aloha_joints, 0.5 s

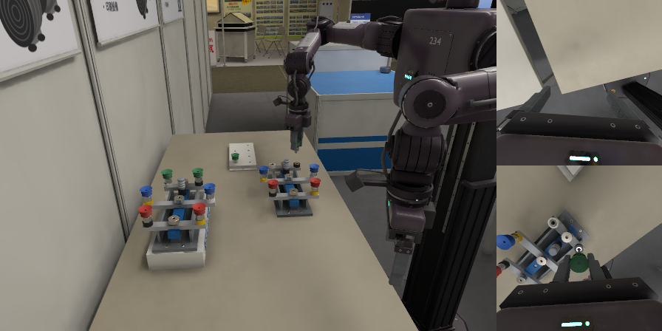R joints 98 66 -113 123 -75 -6 13, 374 -268 143, 0 -1 -100, -75 -67 0, 32. L joints 123 69 -135 105 -74 8 92, 436 383 190, 0 0 -100, -52 -86 0, 110. Torso joints 813. Base. Camera 798 792 609, -20 -88 -44, -97 23 -2
[2.155, 1.196, -2.353, 1.841, -1.293, 0.133, 1.609, 1.00, 1.706, 1.150, -1.975, 2.138, -1.305, -0.107, 0.234, 0.29, 0.813, 0.000, 0.000, 0.000]

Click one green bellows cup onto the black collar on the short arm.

[2.155, 1.197, -2.353, 1.841, -1.293, 0.133, 1.609, 1.00, 1.691, 1.135, -1.975, 2.144, -1.294, -0.116, 0.253, 0.00, 0.813, 0.000, 0.000, 0.000]
